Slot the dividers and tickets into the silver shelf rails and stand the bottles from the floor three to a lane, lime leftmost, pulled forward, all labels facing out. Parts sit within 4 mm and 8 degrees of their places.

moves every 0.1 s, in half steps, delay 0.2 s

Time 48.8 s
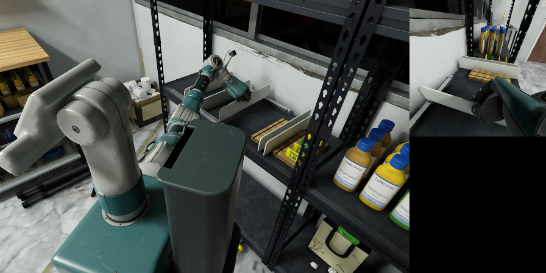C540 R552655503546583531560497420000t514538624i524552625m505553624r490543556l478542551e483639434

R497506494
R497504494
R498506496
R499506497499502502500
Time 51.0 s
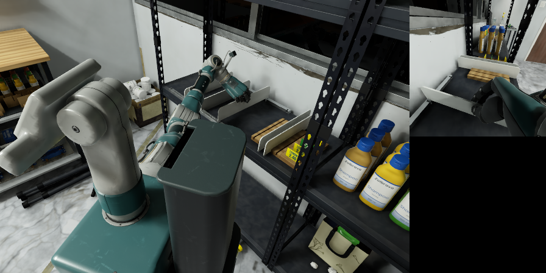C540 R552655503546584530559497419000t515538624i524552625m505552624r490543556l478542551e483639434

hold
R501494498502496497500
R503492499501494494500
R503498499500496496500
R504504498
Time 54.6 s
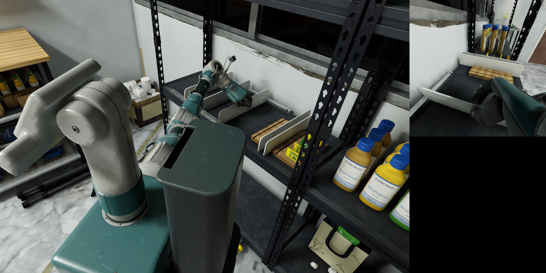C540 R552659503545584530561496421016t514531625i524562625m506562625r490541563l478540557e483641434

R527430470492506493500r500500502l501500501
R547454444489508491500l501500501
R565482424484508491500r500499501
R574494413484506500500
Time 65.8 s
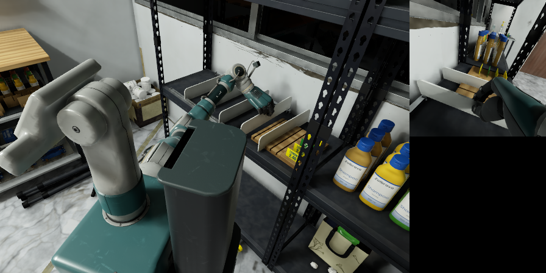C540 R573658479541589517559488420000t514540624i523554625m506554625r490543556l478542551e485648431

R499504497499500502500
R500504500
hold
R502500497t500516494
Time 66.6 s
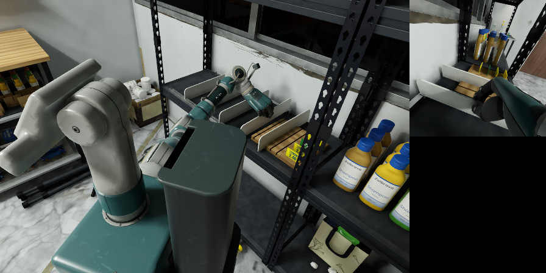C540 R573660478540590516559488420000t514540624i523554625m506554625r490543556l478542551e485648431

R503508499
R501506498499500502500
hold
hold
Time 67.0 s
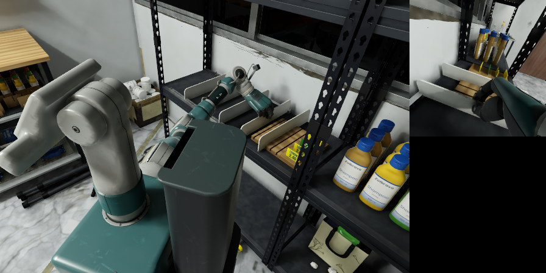C540 R573661479539591515559488420000t514540624i523554625m506554625r490543556l478542551e486647431

Rt500513495i499493497m500493496
Rt500506498i500497499m500497499
Rt500499500i500501500m500501500
Rt500499500
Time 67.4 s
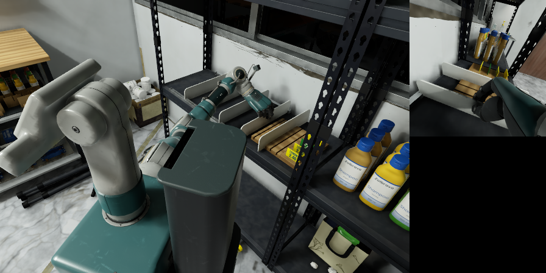C540 R573662479539591515559488420000t514540624i523554625m506554625r490543556l478542551e486647431

Rt500499500i499502500m500502500
Rt500498500i500502500m500502500
Rt500496500i500505500m500505500
Rt500494500i500505500m500505500r500498504l500499501
Ri500504500m500504500r500499504l501498505
Rt501497500r500498507l500498504
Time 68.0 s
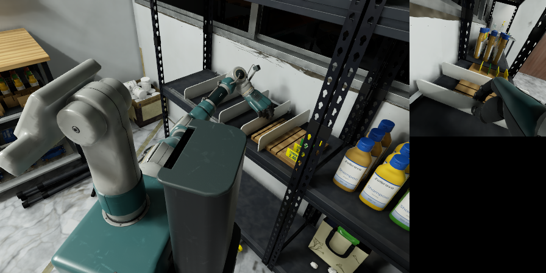C540 R573662479539591515559488420007t514536624i523558625m506558625r490543556l478542551e486647431

Rm500501500l501499506
R499478497r500499505
R499454497r500500502l501500504
R504432489496494500500r500500502
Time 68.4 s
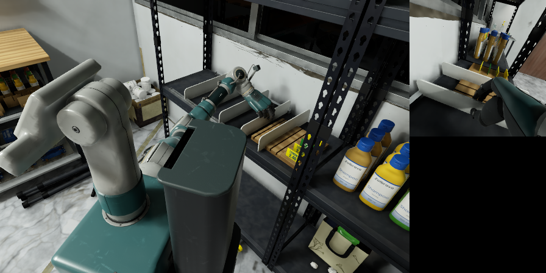C540 R573662479539591515559488420015t515532624i523562625m506562625r490540564l479539557e486647431

R510420478491484499500
R518428464485472498500
R524448456479464497500
R525464450474460497500
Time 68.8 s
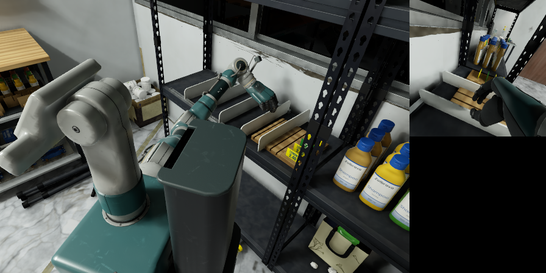C540 R574647476538591514565484426015t515532624i523562625m506562625r490540566l479539560e487645432

R525468450474458497500
R524472451473456496500
R522476455473458496500
R521480459471458497500
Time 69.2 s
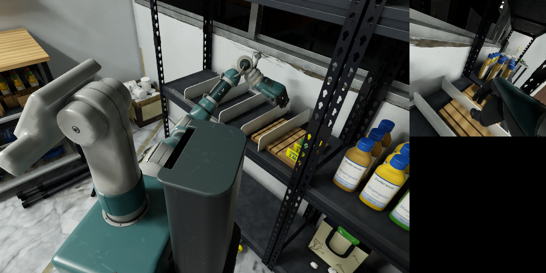C540 R580639465536593508584472453015t515532624i523562625m506562625r490540566l479540560e486649430

R519484463470456499500
R516488465470456499500
R512494463469458501500
R510498459471460502500e508504498
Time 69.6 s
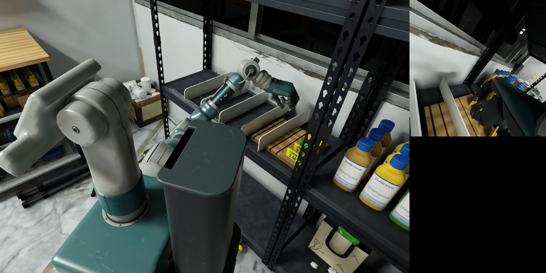C540 R584635456536593500593465490015t515532624i523562625m506562625r490540566l479540560e485651429

R506500450473462503500
R503502439475464506500
R501504431477466507500
R501508424476466509500
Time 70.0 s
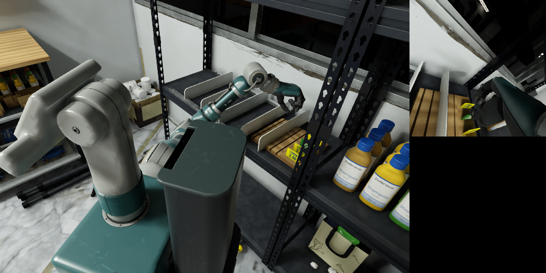C540 R586635446535593491592468524015t515532624i523562625m506562625r490540566l479540560e487650430

R499514418476466509500
R499528418479470508500
R499546426482474508500e508500498
R502556445487480506500e503508495
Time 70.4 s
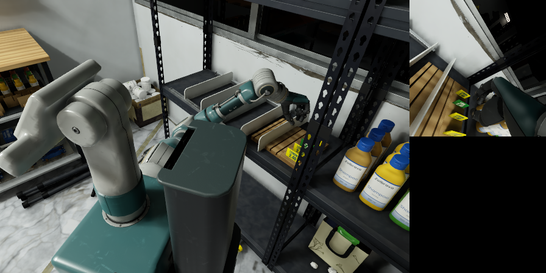C540 R586638429531594484584481551015t515532624i523562625m506562625r490540566l479540560e489647431

R504556465491488504500
R502548480
R501534491497498501500
R500520496
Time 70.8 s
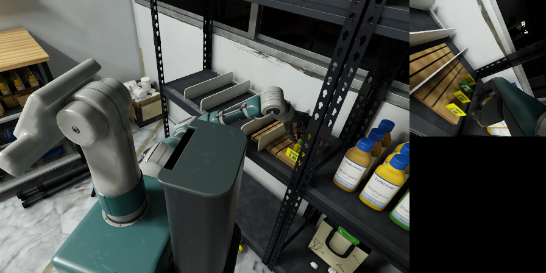C540 R586650419530593479577489563015t515532624i523562625m506562625r490540566l479540560e488649430

R499510497
hold
hold
R500524500
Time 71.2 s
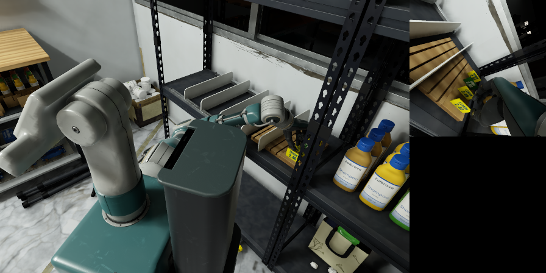C540 R586654418529593479577490563015t515532624i523562625m506562625r490540566l479540560e487650429

R501548503
R501554503500498500500
R500542500t500503500i501497500m500497500
R499524497t500505500i501495500m500495500
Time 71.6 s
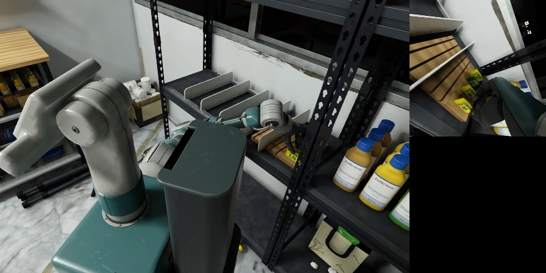C540 R586659419529593479577490563015t515532624i523562625m506562625r490540566l479540560e485652429

Rt500505500i500495500m500495500
R498500499t500505500i500494500m500495500
Rt500505500i500494500m500495500
Rt500505500i500494500m500495500
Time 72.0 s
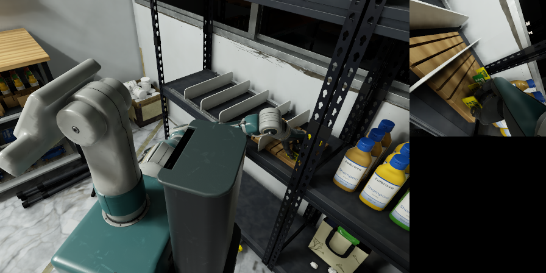C540 R587665419530593479576490564006t515536624i524557626m506557625r490540566l479540560e483654428

Rt500501499i499498499m500499499
Rt501507497i498496498m500498498r500500499l500500499
R501494498t501514495i498494497m499495497r500500497l500500497
R500474500t502518493i498492496m499493496
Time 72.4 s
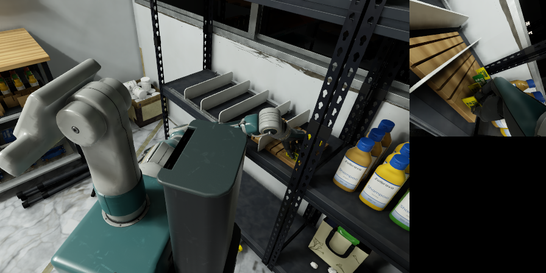C540 R586665419530593479576490564001t515538625i524553626m506554625r490540566l479540560e483654428

R498448499r500500497l501500497
R498418499t502516494r500500497e531474511
R494400503i498491497m500493497r500500497l501500498e535468511
R468408523502498501500r500500497l500500498e516484505
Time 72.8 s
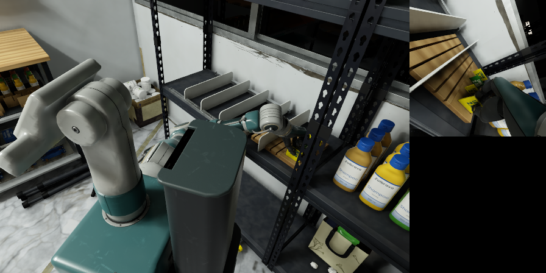C540 R587660419530593479576490564000t515540624i524553625m506554625r490540563l479540557e485652429

R439432545502494501500
R417466563500492500500r500501497l500500498
R408492571500492500500
R404508573500494500500
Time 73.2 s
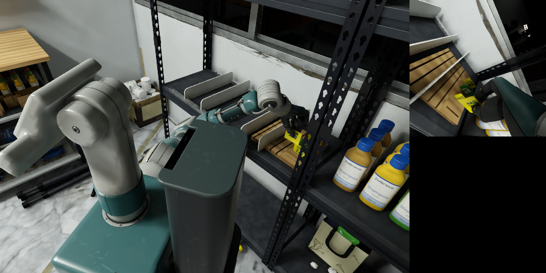C540 R578640426530593481575489566000t515540624i524553626m507554625r490540559l479540554e486651429

R404510573500494500500r499501498l500501498e451548473
R406508573e457540475
R406506573501500503500e461528480
R405504572501506503500r500502499l500501499
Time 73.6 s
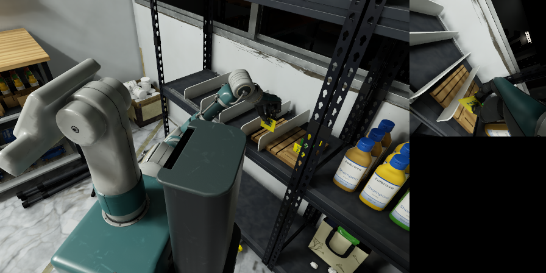C540 R560641441532593481572489569000t515540624i524553626m507554625r490541557l479540552e477659425

R409508569502508501500e449508489
R422526561502506501500e436504486
R438544550502504501500
R461556531
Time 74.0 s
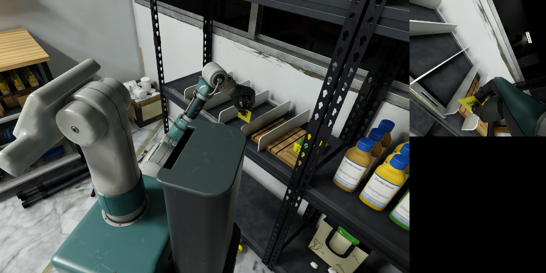C540 R540643457531593480574489566000t515540624i524553626m507554625r490543556l478541551e468664422

R481558517
R493546505
R498532499500500500500
R501518498
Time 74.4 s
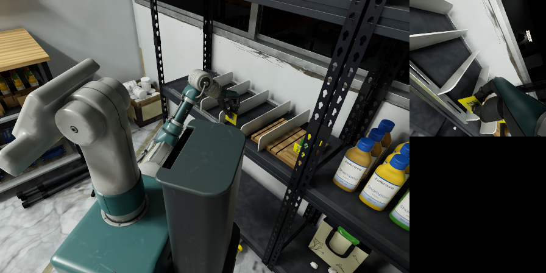C540 R531655465530593480575489565000t515540624i524553626m507554625r490543556l478542551e458669415

R501508498
R501502498
hold
hold
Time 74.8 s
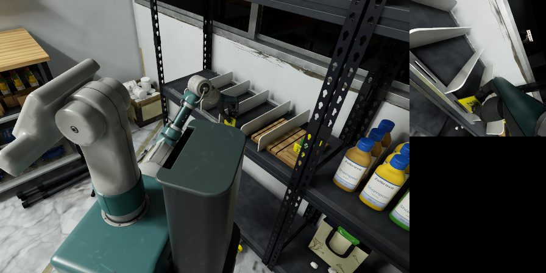C540 R531659465530593480575489565000t515540624i524553626m507554625r490543556l478542551e457670414

hold
hold
R502498497
R504498498
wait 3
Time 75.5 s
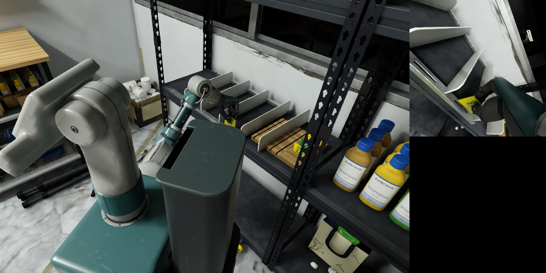C540 R531659465530593480575489565000t515540624i524553626m507554625r490543556l478542551e457670414

R502500497503500502500
R505504496508502507500
R506508494510502511500
R507508495512502512500
R507508495511502509500
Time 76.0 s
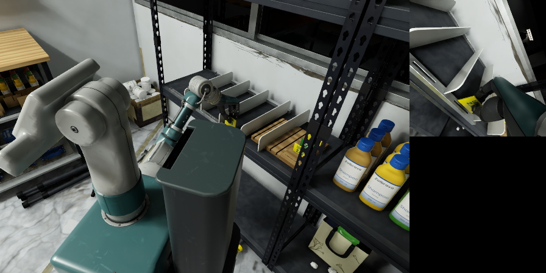C540 R531660465527595483576489564000t515540624i524553626m507554625r490543556l478542551e457670414

R504508498506502506500
R501506498
R501504498
R503502499
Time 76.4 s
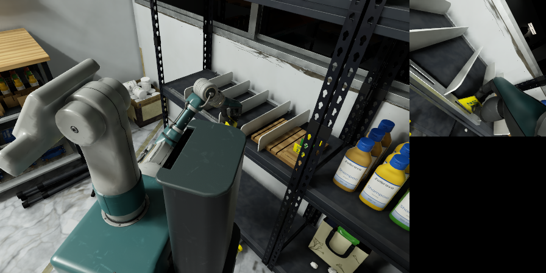C540 R532662465522597489578490562000t515540624i524553626m507554625r490543556l478542551e456669414

R499504497
R499504495
R500504496
R504506498
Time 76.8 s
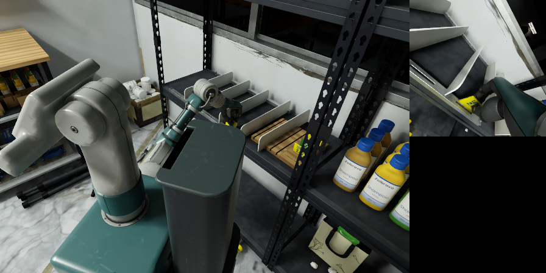C540 R532662465522597489578490562000t515540624i524553626m507554625r490543556l478542551e456670414

R504510498497500498500
R501514498494500494500
R502498497500500500500
R502492497
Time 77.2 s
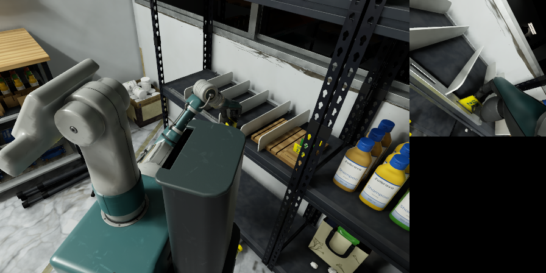C540 R532663465523596487577490562000t515540624i524553626m507554625r490543556l478542551e456671413

hold
hold
hold
hold
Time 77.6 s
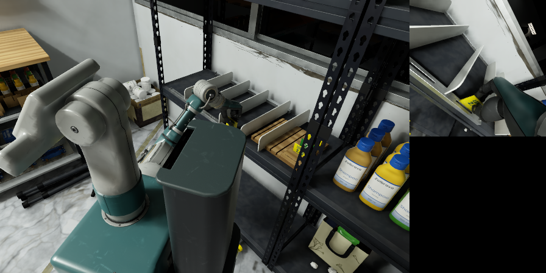C540 R533663465523597488577490562000t515540624i524553626m507554625r490543556l478542551e456670413

R502496497497500498500t503515494m499492496
R502494497
R501492498
hold
R499494497
hold
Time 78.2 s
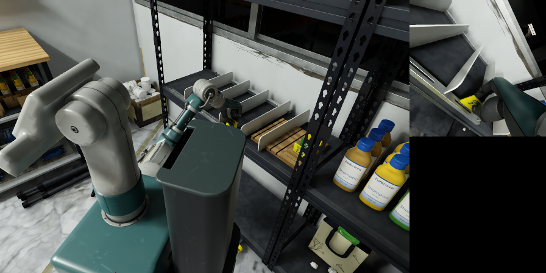C540 R533662464524596486577490563000t515540624i524553626m507554625r490543556l478542551e456670414

hold
hold
R499498497505502503500
R497498498513506510500
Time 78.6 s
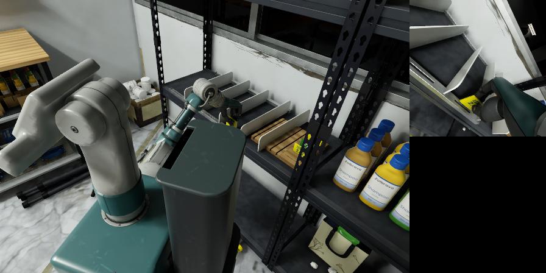C540 R533661464524596486577490563000t515540624i524553626m507554625r490543556l478542551e456670414

R495500497515506514500
R497502498511502509500
R498504499
R503504499
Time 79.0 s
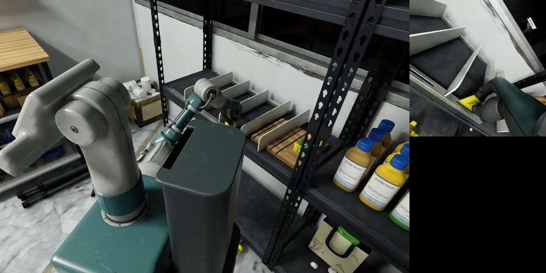C540 R532662464517598494580490559000t515540624i524553626m507554625r490543556l478542551e454668414

R503504499
R499502497
R498502496
R500504496
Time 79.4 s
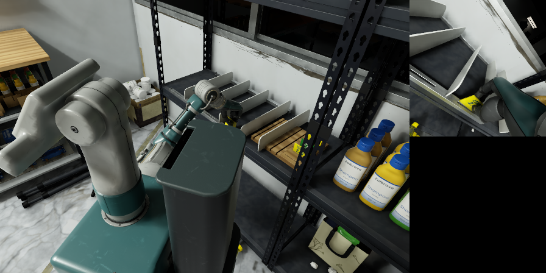C540 R532663465517598495580490559000t515540624i524553626m507554625r490543556l478542551e454669414

R505506496498500499500t504515495
R501508498495500497500
R499510502494500494500
R497512501494500494500
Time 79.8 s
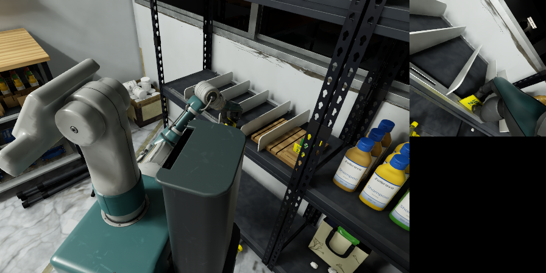C540 R532664464518598493580490560000t515540624i524553626m507553625r490543556l478542551e454669413

R497514501492500493500
R499516502492502493500
R500514500491502495500
R502498497502500501500
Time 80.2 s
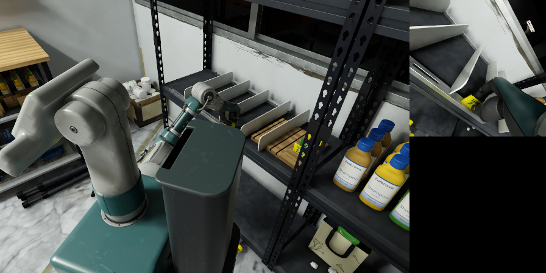C540 R531665465522597489579489560000t516540624i524553626m507554625r490543556l478542551e453671412

R503496495
R503498495
Rt501515494
hold
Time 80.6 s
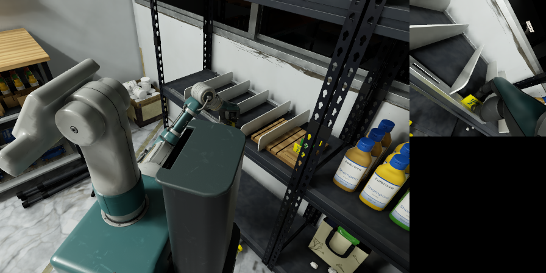C540 R531665465522597489579489560000t517540624i524553626m507554625r490543556l478542551e453671412

hold
R503502495501500503500
R505504491507502504500
R506508490515504506500
R505512487518504508500
